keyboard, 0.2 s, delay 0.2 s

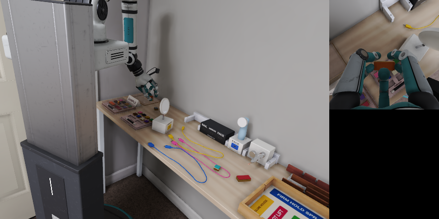R -30 480 1230, 53 85 4, -62 42 -66, 39, tips 0 -26 147, 25 -8 147, 21 29 146, 12 -17 93, -33 -10 147. Base. Camera 625, 4 42 91, 100 -9 0

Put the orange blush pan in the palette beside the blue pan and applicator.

> a33 f27 s11 k1 q11 j1 x15
